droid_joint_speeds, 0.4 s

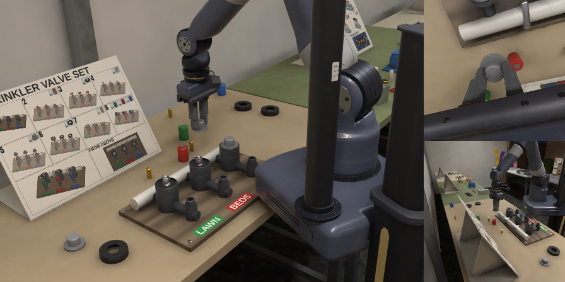R joints -28 36 99 0 45 1, 422 192 110, 1 0 -100, -45 89 0, 27. Torso joints 541. Base. Camera -694 640 646, 82 -36 -44, -42 -91 -5

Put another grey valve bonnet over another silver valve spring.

[-0.50, -0.33, 0.38, 0.00, -0.05, 0.51, 0.83, 0.000, 0.000, 0.000, 0.000]
